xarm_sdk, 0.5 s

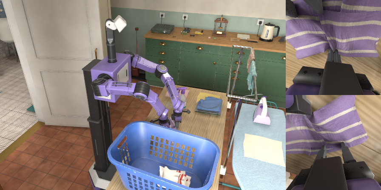R 473 -58 815, 10 7 -99, 58 -81 0, 49. L 543 50 815, 0 0 -100, -34 94 0, 3. Base. Camera 761 -1435 2032, -27 80 -53, 95 31 -1
right.set_servo_cartesian([473.5, -58.0, 815.5, -179.9, -7.2, 35.7])
right.set_gripper_position(442)
left.set_servo_cartesian([543.0, 49.9, 814.7, 179.9, 0.0, -160.0])
left.set_gripper_position(25)
base.move(0.0, 0.0, 0.0)

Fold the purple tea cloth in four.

right.set_servo_cartesian([471.7, -58.8, 830.6, -179.9, -7.1, 35.4])
right.set_gripper_position(469)
left.set_servo_cartesian([543.9, 50.1, 813.5, 179.8, 0.0, -160.0])
left.set_gripper_position(19)
base.move(0.1, 0.0, 0.0)
